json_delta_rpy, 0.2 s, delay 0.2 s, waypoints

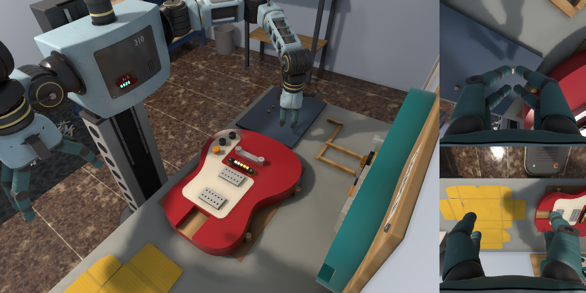R 354 -360 321, 0 0 -100, 0 100 0, 112, tips 19 -66 131, 19 66 131, -19 66 131, -19 -66 131. L 486 275 61, -2 -1 -100, 43 -90 0, 7, tips 18 12 131, 19 -11 131, -19 -10 130, -19 9 130. Base. Camera 776 -415 684, -47 53 -71, 80 60 -7

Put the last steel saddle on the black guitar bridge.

{"right": {"position": {"x": 0.3, "y": -0.6, "z": -0.4}, "rotation": {"roll": 0.0, "pitch": -0.1, "yaw": 0.0}, "thumb": {"thumb_x": 0.0, "thumb_y": 0.1, "thumb_z": 0.0}, "index": {"index_x": 0.0, "index_y": -0.1, "index_z": 0.0}, "middle": {"middle_x": 0.0, "middle_y": -0.1, "middle_z": 0.0}, "ring": {"ring_x": 0.0, "ring_y": 0.1, "ring_z": 0.0}}, "left": {"position": {"x": -35.1, "y": -122.9, "z": 35.8}, "rotation": {"roll": -0.9, "pitch": 1.7, "yaw": -13.6}, "grip": 0.00, "thumb": {"thumb_x": 0.0, "thumb_y": -2.3, "thumb_z": -0.7}, "index": {"index_x": 0.0, "index_y": 2.9, "index_z": -0.4}, "middle": {"middle_x": 0.0, "middle_y": 0.3, "middle_z": -0.1}, "ring": {"ring_x": 0.0, "ring_y": -0.3, "ring_z": -0.1}}, "base": {"forward": 0.7, "left": 0.0, "turn_left": 0.0}}
